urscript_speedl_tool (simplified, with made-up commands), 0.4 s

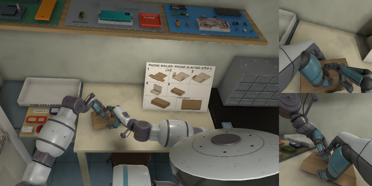R -62 1071 717, -61 77 22, -29 -47 83, 44, tips 26 15 153, 22 104 154, 9 54 93. L -82 1080 760, 72 69 -10, 24 -38 -90, 44, tips 21 -14 153, 22 -103 155, 9 -54 93. Base. Camera 1122, 8 75 65, 99 -11 0

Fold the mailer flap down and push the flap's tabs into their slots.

right: speedl(in_tool([-0.006, 0.002, 0.008, 0.00, 0.00, 0.00]), a=5)
right: rq_move(145)
right: set_thumb([-0.005, -0.008, 0.000])
right: set_index([0.000, 0.000, 0.000])
right: set_middle([0.000, 0.000, 0.000])
left: speedl(in_tool([-0.002, 0.006, 0.001, 0.00, 0.00, 0.00]), a=5)
left: rq_move(162)
left: set_thumb([0.000, 0.000, 0.000])
left: set_index([-0.002, 0.001, 0.000])
left: set_middle([0.000, 0.000, 0.000])
set_base([0.000, 0.000, 0.000])
